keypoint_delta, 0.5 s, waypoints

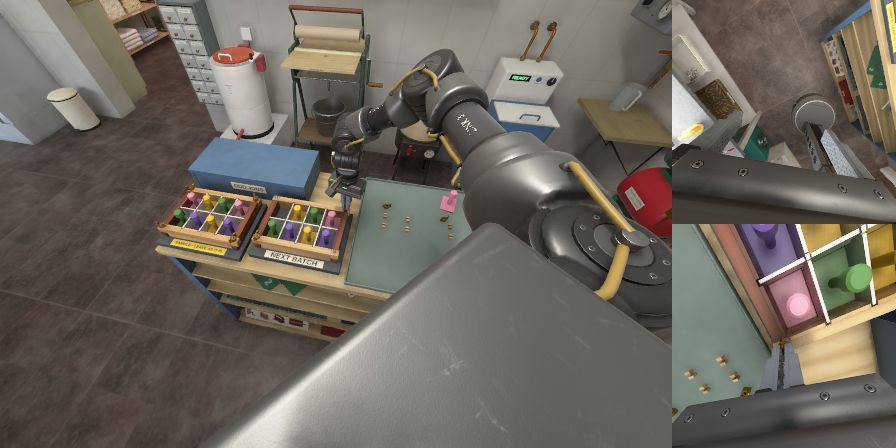R 35 657 581, 0 100 0, -91 0 41, 4. L -603 249 -64, 0 100 0, 81 0 59, 110. Base. Head -36 53. Camera 1607, 0 80 61, 100 0 0

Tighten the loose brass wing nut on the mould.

R501500500482500491514500509 L500500500 B500500500
